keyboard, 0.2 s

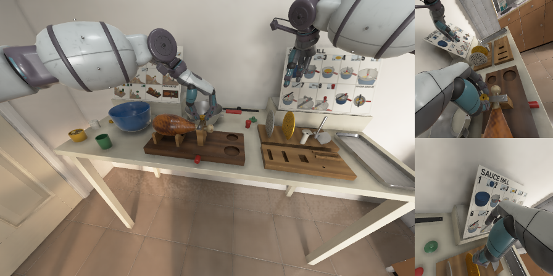R 368 152 624, 1 100 -1, 77 -1 64, 59, tips 21 4 153, 21 112 155, 9 54 93. L -21 252 491, 0 100 1, -98 0 -22, 15, tips 22 -40 152, 33 -75 154, 8 -76 154. Base. Head 0 37. Camera 395, 0 59 80, 100 0 0

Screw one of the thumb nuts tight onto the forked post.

R> x1 L> w1 e19 x15
